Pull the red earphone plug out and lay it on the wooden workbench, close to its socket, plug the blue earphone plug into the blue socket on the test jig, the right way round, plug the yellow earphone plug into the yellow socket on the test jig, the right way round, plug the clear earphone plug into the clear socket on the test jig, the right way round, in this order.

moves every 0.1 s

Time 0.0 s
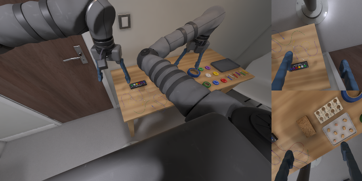C554 R584600373500600500600500492124e513562336 L474584326500600500400500508124e398525291

R500500500500500500460 L500500500500500500460
R504496494497501497460 L502503500501500500460
R510490485493503493460 L504507500504500500460
R520480471486506486500 L509513499507501499500
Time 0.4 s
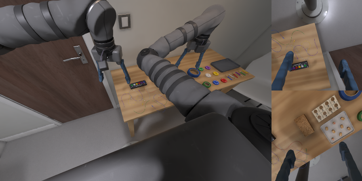C554 R585598370504600496599496490105e513562336 L475585326500600502400500508110e398525291

R531468458481510478460 L513518499510501498460
R537457449477513471460 L516521499512501498460
R540448446477515466460 L518523499514501497460
R538442447478517463460 L519523498514501498460
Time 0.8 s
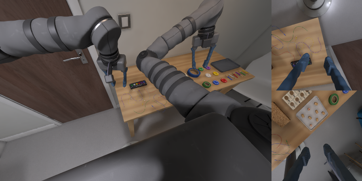C554 R596586356530592473592465482030e513563336 L479591326502599514400500509034e398529292

R534437449480518461479 L519522498514501498468
R527434451482520459500 L519521497513500498500
R520432453485521458500 L519520497512500498500
R510432454487523456500e512539495 L518518497512500498500
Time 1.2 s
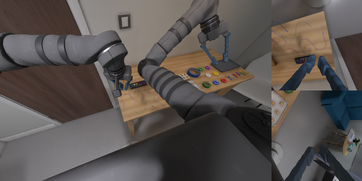C554 R605566341555567450564428475016e515572335 L485598325503596528400501509007e400533294

R501433456489524456500 L517517497511499499500
R490436458491525455500 L516516497510499499500
R481439460493525454500 L515515497509498500500
R471443463495526453500 L515514497508498500500e518507509
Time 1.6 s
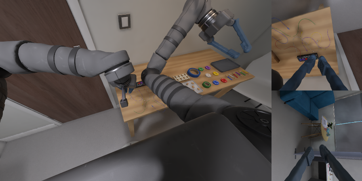C554 R602547328564533430517406471016e519584333 L490603324503592538400500508007e404535297

R462447465496526453500e530541492 L513513497507497501500
R452453468496526453500e532539492 L512512498506496501500
R444459471497526452500e538539491 L511511498506495502500
R437466475497526452500 L511511498505495502500
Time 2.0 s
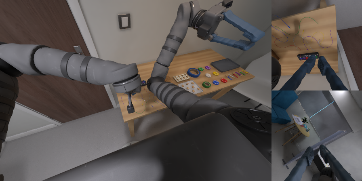C554 R588532318552502414464410476016e528596330 L494606323500590544400498504007e410536300

R431472480497526451500 L511510498504495502500
R425479484497525451500 L510510498503494503500
R420486489497524450500e536526489 L510510499503493503500
R416495493496523449500e537524488 L510511499502492503500
